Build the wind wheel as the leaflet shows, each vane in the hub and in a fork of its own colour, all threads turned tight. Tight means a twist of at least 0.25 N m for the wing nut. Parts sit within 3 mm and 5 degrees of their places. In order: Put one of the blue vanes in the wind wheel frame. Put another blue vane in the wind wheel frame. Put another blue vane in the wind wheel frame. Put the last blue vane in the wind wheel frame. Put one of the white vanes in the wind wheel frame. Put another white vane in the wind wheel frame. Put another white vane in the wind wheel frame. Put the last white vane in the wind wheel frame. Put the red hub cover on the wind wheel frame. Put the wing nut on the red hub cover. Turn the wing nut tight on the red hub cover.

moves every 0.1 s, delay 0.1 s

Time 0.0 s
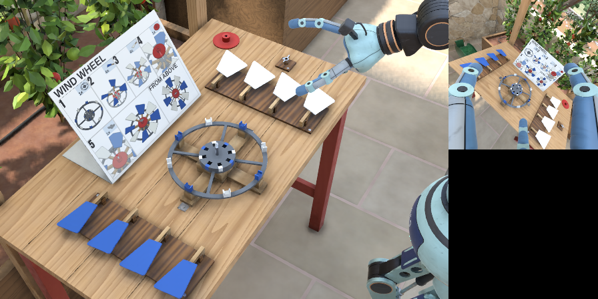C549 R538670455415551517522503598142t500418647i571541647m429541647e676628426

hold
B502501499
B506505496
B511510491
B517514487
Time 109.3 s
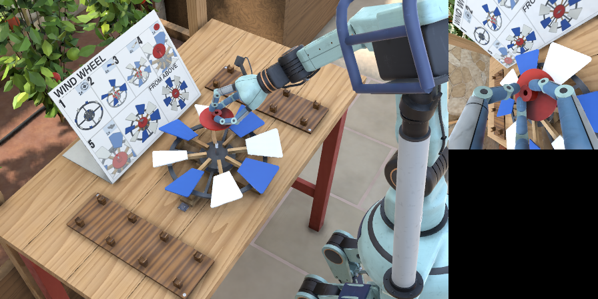C549 R490749495419558492558581506021t500485643i519508645m481507645e592653462

R498504466499494501500
R499508480
R499509491
R499506497500499500500
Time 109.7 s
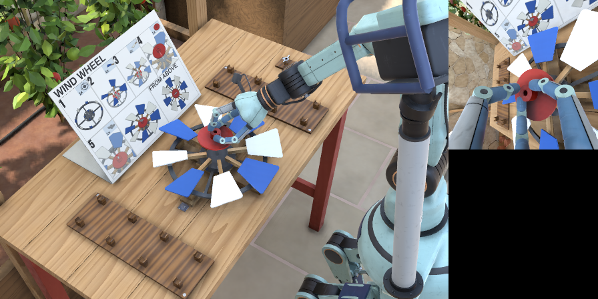C549 R489751484419557487557582508021t500485643i519508645m481507645e593653461

R500503500
hold
R500500500
hold
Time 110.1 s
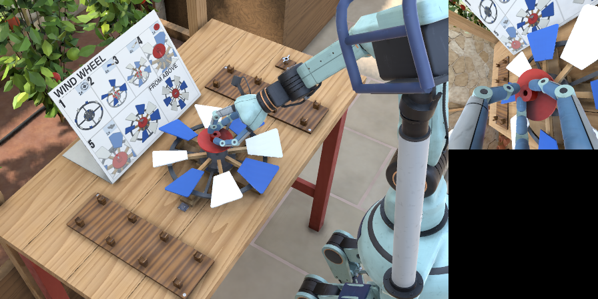C549 R489752484419557487557582509021t500485643i519508645m481507645e592653462

hold
hold
hold
hold
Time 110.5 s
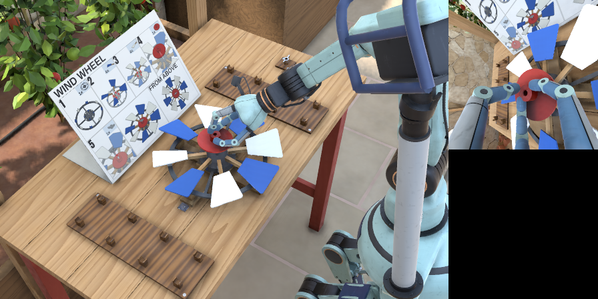C549 R489752484419557487557582509021t500485643i519508645m481507645e592653462

hold
R502504499502500499500
R503508499505500498500
R502507499
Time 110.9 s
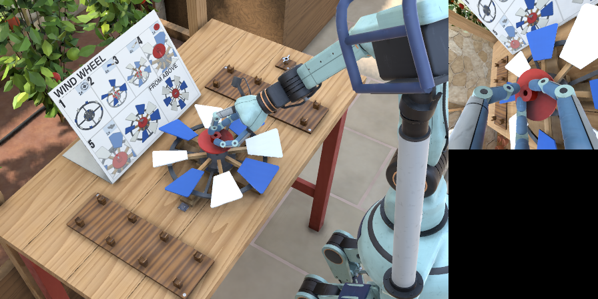C549 R490753484420559488558581511021t500485643i519508645m481507645e592653462

R501505500
R500505500
R500506500
R500508500
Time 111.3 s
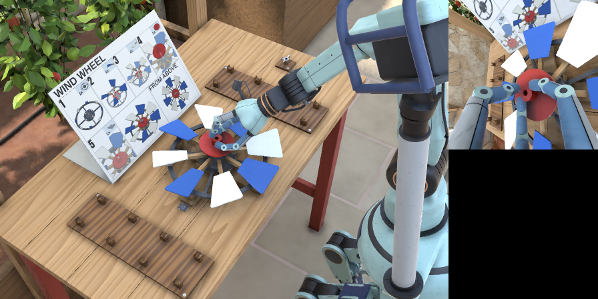C549 R490756484420559489558580512021t500485643i519508645m481507645e591654463

R500510500
R500510500
R500510500
R500510500
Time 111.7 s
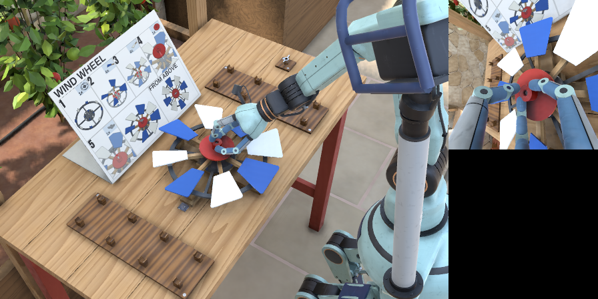C549 R490760484420559489558580512021t500485643i519508645m481507645e588654464

R500508500
R500506500
R500504500
R500502500
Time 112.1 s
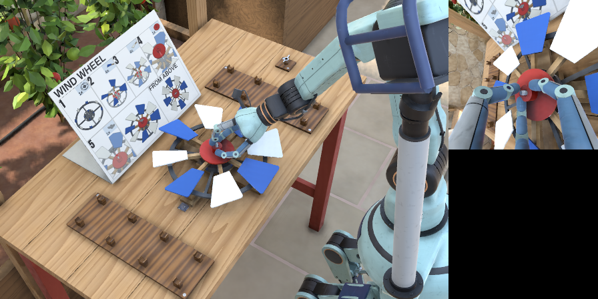C549 R490763484420559489558580512021t500485643i519508645m481507645e585656466

hold
hold
Rt500498500i492499497m508499497
Rt500493501i498502499m502503499
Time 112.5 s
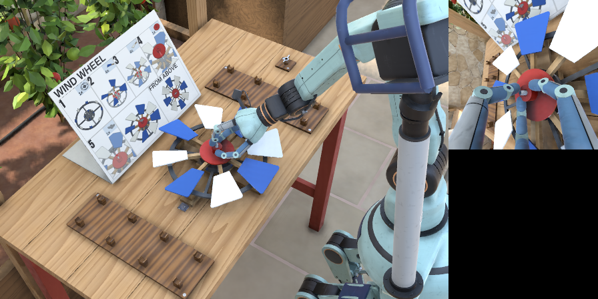C549 R490764484420559489558580512021t500485644i519508645m481507645e585656466

Rt500487503i504506501m495507501
Rt500487503i506507502m493508502
Ri507507502m493508502
Ri504503501m496504501
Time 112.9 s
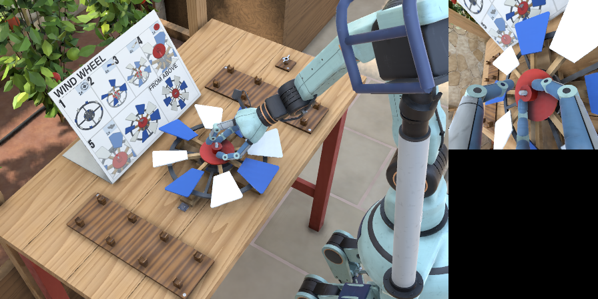C549 R490763484420559489558580512040t500471647i524514646m477512646e585656466

Rm496504500
hold
R500499500m496504501
R500496500m496504501
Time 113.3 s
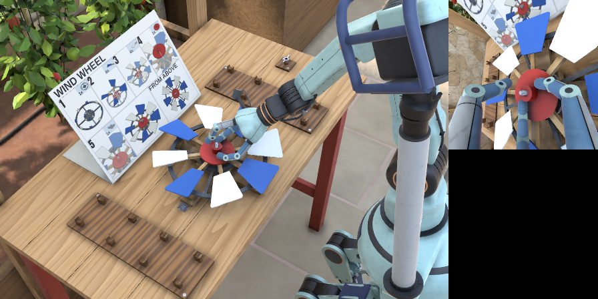C549 R490763484420559489558580512043t500470647i526515647m475513646e585656466

R500488500m497504501
R500478500m500501500
R502474504502499499500m501499500
R506475511504497497500m502498500
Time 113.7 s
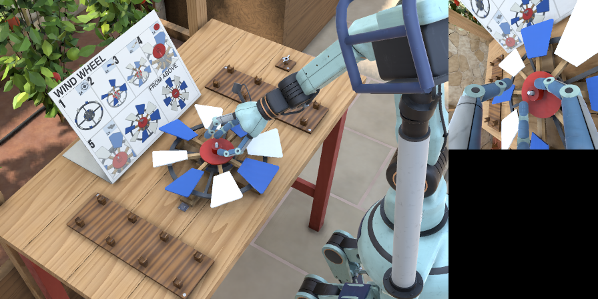C549 R490755485421560490558580514046t500470647i526515647m473517647e591653462

R511483523507495495500
R518494537511492492500
R523502547513489490500
R526505553514487488500
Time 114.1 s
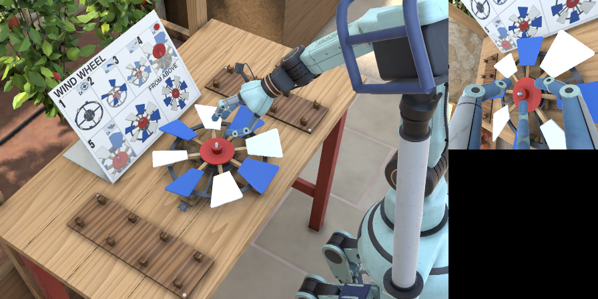C549 R498751500429569490564570532044t500470647i526515647m474515647e593653461

R527506554515486488500
R528506555515485488500
R527506554513485487500
R527507555513484487500
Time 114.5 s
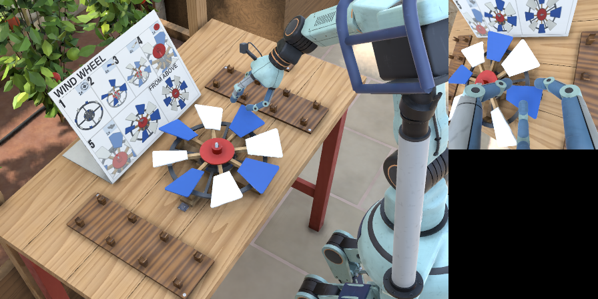C549 R510754524444583492564549560044t500470647i526515647m474515647e588655469

R527507555512484487500
R527506554511483487500
R526506553510482487500
R526507554509482487500
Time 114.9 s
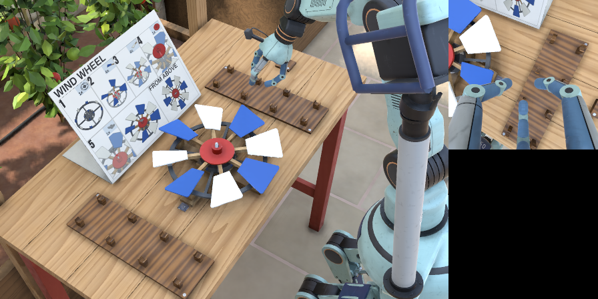C549 R523757548462592494552526581044t500470647i526515647m474515647e583661482

R526507555509482487500
R526507554508482487500
R526507554506481487500
R525508554505480487500
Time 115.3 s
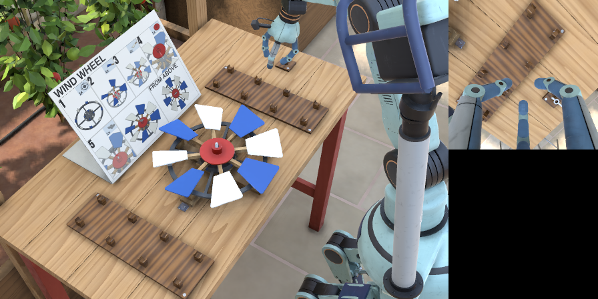C549 R535759572482598497531508595044t500470647i526515647m474515647e579670498

R524512550504482487500
R520519542503485489500
R514525530502488492500
R507529517502493496500
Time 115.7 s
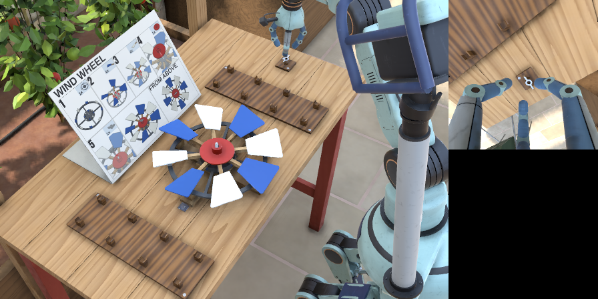C549 R544765590497600499510501599044t500470647i526515647m474515647e577681510

R502525507501497498500
R500516502
R499508500
hold
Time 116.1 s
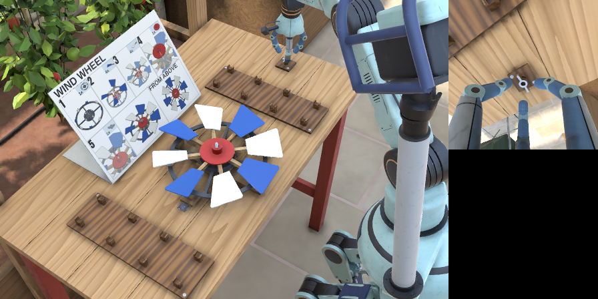C549 R545774593500600500506500600044t500470647i526515647m474515647e575687516

hold
hold
hold
hold
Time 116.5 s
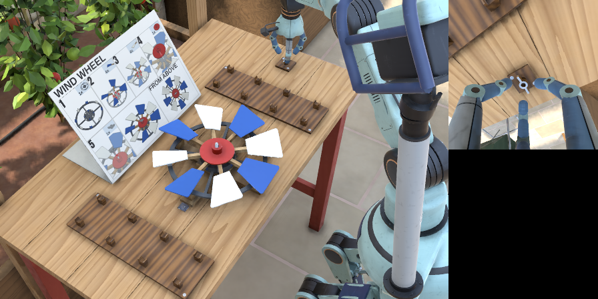C549 R545775593500600500506500600044t500470647i526515647m474515647e575687516

hold
hold
R500507500t500505500i496497500m504497500
R499514500500499501500
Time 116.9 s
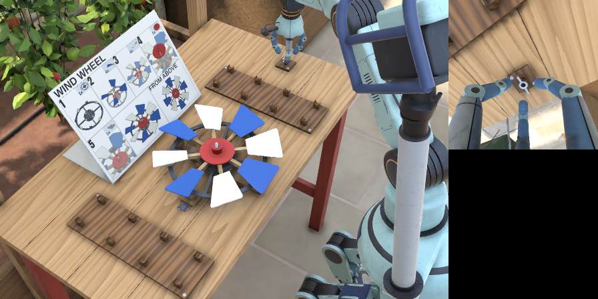C549 R545776593500600500506500600043t500471647i525515647m475515647e575687516

R499514500t500505500i496497500m504497500
R499510500t500505500i495498500m505498500
Rt500505500i495498500m504498500
Rt500505500i495498500m505498500
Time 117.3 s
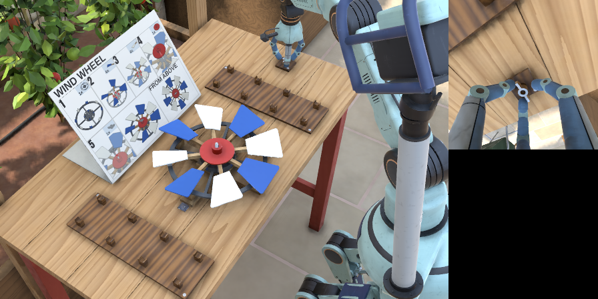C549 R545780593499600500505500600029t500478647i520512647m480511647e575688517

Rt500505500i496497500m504497500
Rt500505500i496497500m504497500
Rt500505500i496497500m505497500
Rt500505500i495497500m505498500
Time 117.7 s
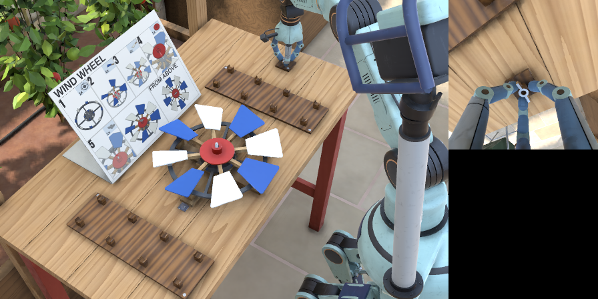C549 R545780593499600500505500600020t500483647i516509647m484509647e575688517

Ri495497500m505498500
Rt500500499i499500499m506497499
R500499500t500505498i494497497m506497497
R500497500t500509496i489494494m510495494
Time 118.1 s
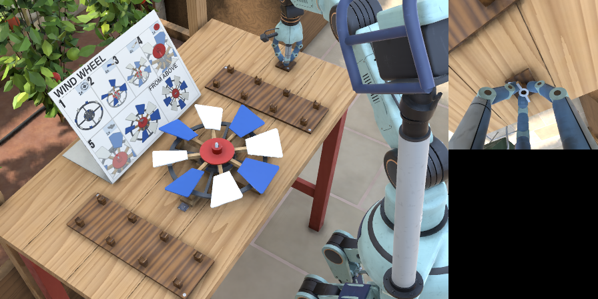C549 R545780593499600500505500600015t500485647i514508647m487507647e575688517

R500494500t500513494i485491491m514493491
R500491500i485491491
R500482500t500507496i489494494m508496495
R500472500i490494495
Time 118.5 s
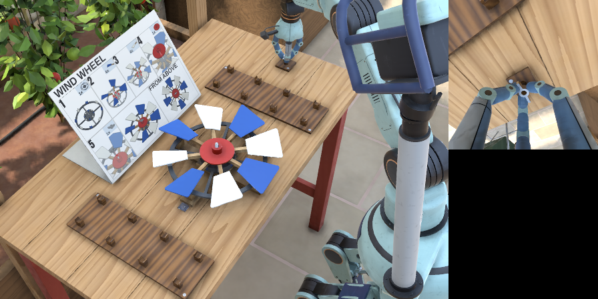C549 R545777593499600500505500600012t500487646i513507647m488506646e575687516

R499464497500498500500t500507497m509496496
R497460493500493500500m509497496
R491467482500484499500
R485477471500474499500
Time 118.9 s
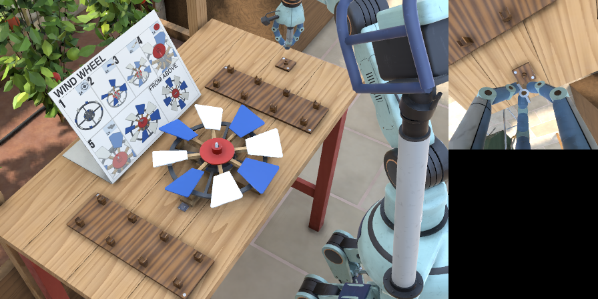C549 R543760589500600500493500600012t500487646i513508647m488506646e576680510

R480487463500465500500i489492494m510496495
R479494458500461500500t500508496i488491493m512495494
R478497456500459500500t500510495i486491492m513494493
R477498456500458499500i485491491
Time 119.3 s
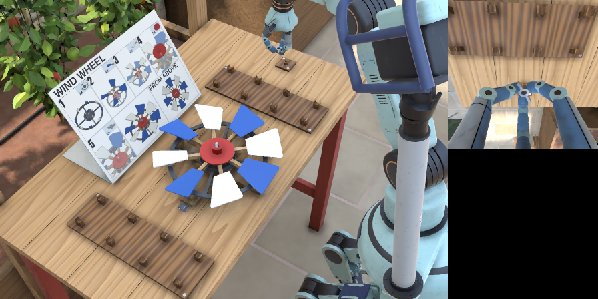C549 R534756571499600501439499579012t500487646i513507647m488506646e575671497

R477498456499459499500
R477498455499459500500
R477498455500458500500
R477497456500458500500
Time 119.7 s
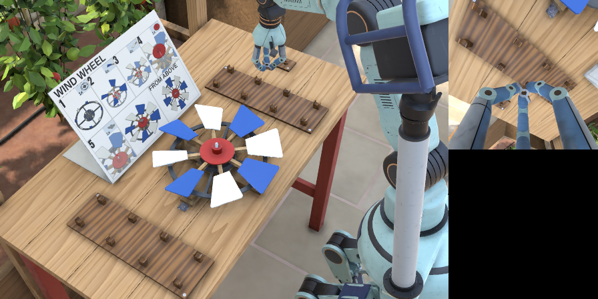C549 R524755551500600501404499527012t500487646i513507646m488506646e575665486

R477497456499459500500
R477498456499459500500
R477498455500458500500
R477498456500459500500
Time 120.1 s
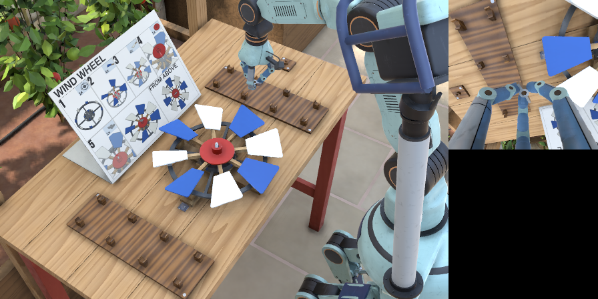C549 R514754531500600501407500464012t500487646i513507646m488506646e576661477

R477498455499459500500
R477498456499458500500
R478498456500458500500
R477497455500459500500
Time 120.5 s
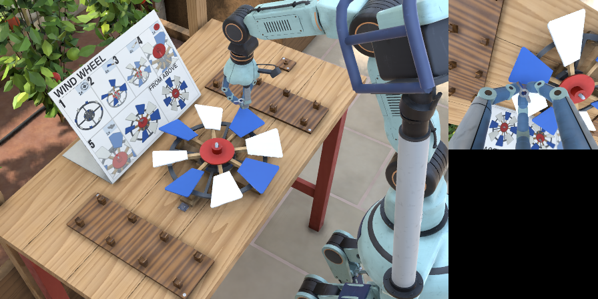C549 R504753511500600501447501415012t500487646i513507646m488506646e575660471

R477497455500459500500
R477499457499459500500
R479499459499461500500m513495493
R481501463499466500500
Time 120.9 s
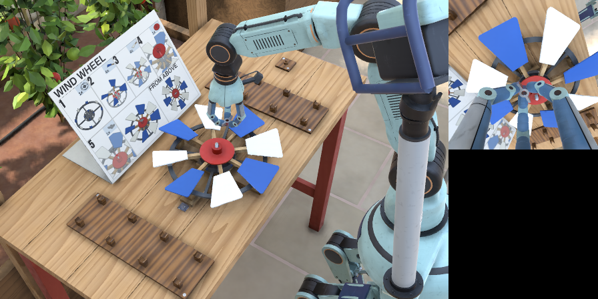C549 R494752492500600501507501400012t500487646i513507646m488506646e573660467

R487507474499476501500
R492512485499485501500
R496511494t501508496i488492493m511497495
R499508498500499500500t501506497i490493494m509498496
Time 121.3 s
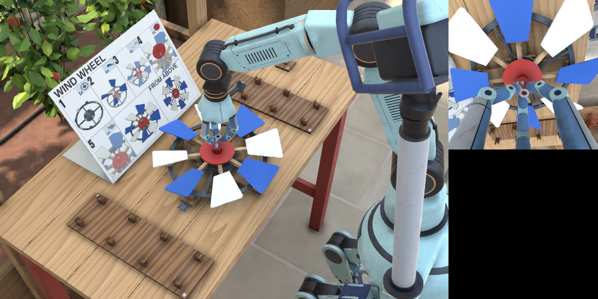C549 R490756484500600500532500405012t500487646i513507647m488506646e570661466

R500504500i489493494
hold
Ri488493493
hold
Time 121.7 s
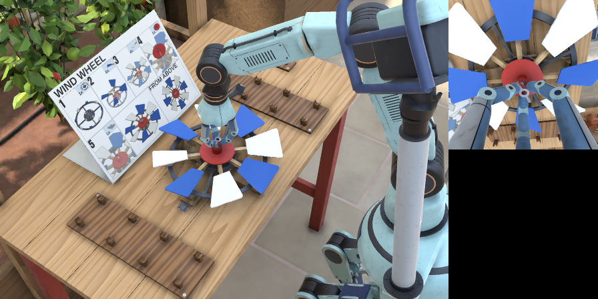C549 R490757484500600500532500405012t500487646i514507647m488507646e569662466

hold
hold
hold
hold
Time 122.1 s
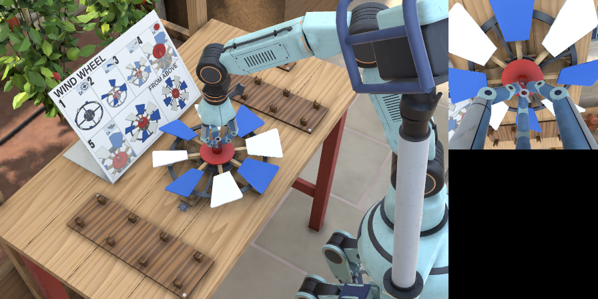C549 R490757484500600500532500405012t500487646i514507646m488507646e569662466

hold
R499501501
R497503502
R498503502
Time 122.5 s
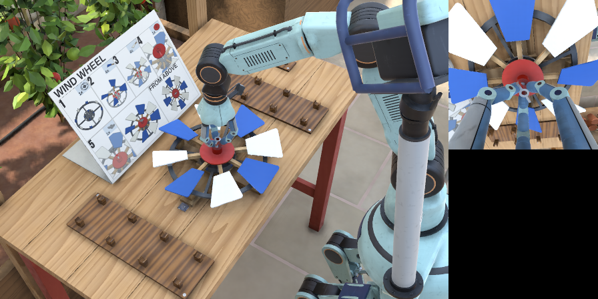C549 R490758484500600500532500405012t500487646i514507646m488507646e569662466

R499503500
R500503500
R500503500
R500503500t501507497i487493493m508497496
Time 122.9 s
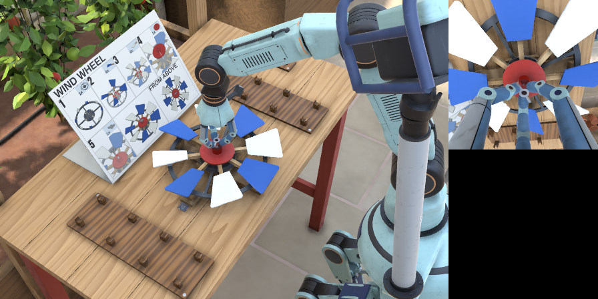C549 R490759485500600500532500405012t500487646i514507646m488507646e568662466

R501503500
R501502500
R500502500
hold
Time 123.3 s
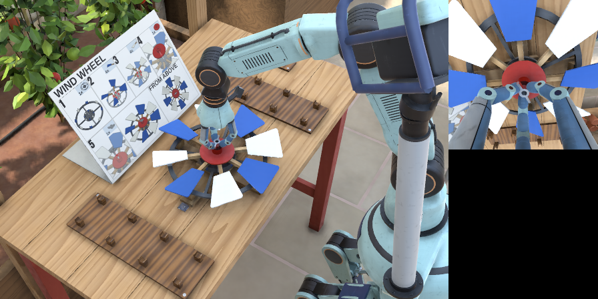C549 R490760485500600500532500405012t500487646i513507646m487507646e568662467

hold
hold
hold
R501500499500502500500t501507496i486493492m511497495
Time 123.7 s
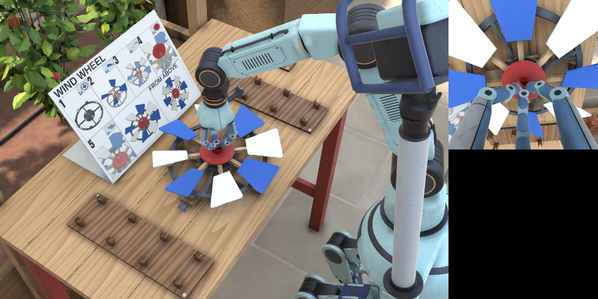C549 R490761485500600500532500405012t500487646i513507646m487507646e568663467

R501500499500508500500t501506497i487493493m509498496
R501501500500525500500t501507497m510498496
R501501500499542500500t501508496i485493492m511497495
R501501500499550500500t501509496i484492491m513496494
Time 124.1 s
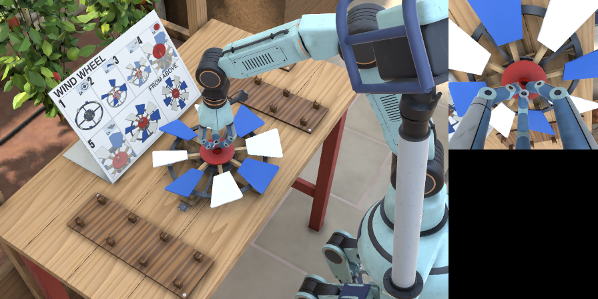C549 R490761485499600500495500400012t500487646i513507646m488507646e568662467

R500501500500552499500t501509495m513495493
R500501499500552499500t501509496
R500501499499551500500t501509496i485493492
R500500499499551501500t501509496
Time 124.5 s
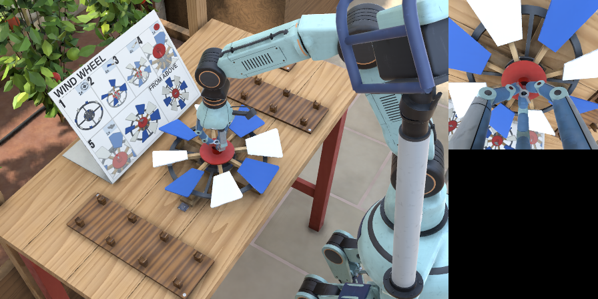C549 R490761485500600500433500426011t500487646i513506646m488507646e567663467

R500501499500552500500
R499501499500552500500
R499500500500552500500t501509496i484493491
R499501500499552500500
